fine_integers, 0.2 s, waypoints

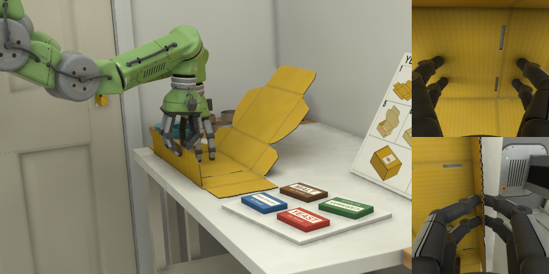R 451 -48 62, -13 1 -99, -99 -1 13, 0, tips 19 -5 144, 18 7 145, -18 8 145, -18 -5 144. L 536 85 18, 1 2 -100, -1 100 2, 106, tips 18 61 147, 18 -61 147, -18 -61 147, -18 61 147. Base. Camera 10 -1593 467, 30 92 -23, 94 -33 -7
45147,-4805,6190,21640,-21519,-1438,0,1854,-531,14412,1842,724,14451,-1842,789,14513,-1842,-455,14353,53579,8533,1825,-174,31325,337,10579,1841,6062,14684,1842,-6117,14663,-1842,-6066,14690,-1842,6063,14672,0,0,0

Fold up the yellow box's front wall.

44951,-4687,5644,21529,-21507,-1526,0,1851,1334,13342,1842,-2112,12705,-1842,-2415,12310,-1842,2042,12755,53328,8668,1148,-68,31401,689,10626,1841,5977,14715,1842,-6182,14747,-1842,-6119,14703,-1842,6087,14693,-15,0,-1
